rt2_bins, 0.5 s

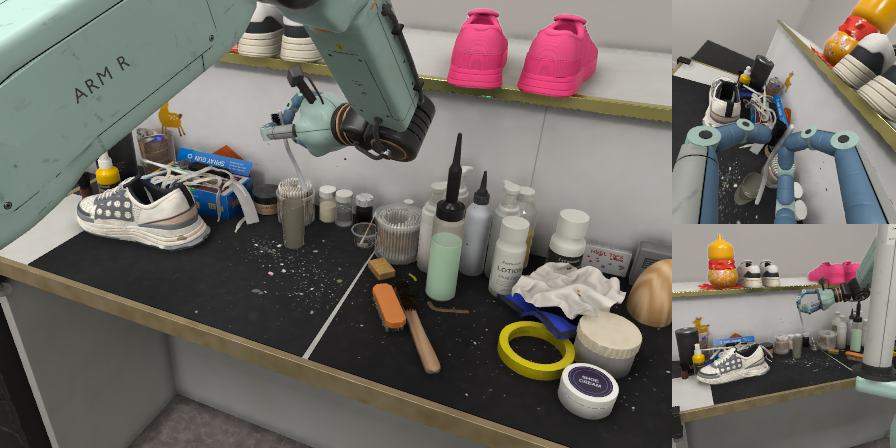R 367 577 232, -40 88 -26, 91 41 0, 11, tips 0 -23 133, 6 6 133, -6 6 133. Camera 164 -267 548, 29 82 -50, 95 -33 1

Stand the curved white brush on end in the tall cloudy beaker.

0 142 141 127 138 176 82 255 128 128 128 128 128 128 128 128 128
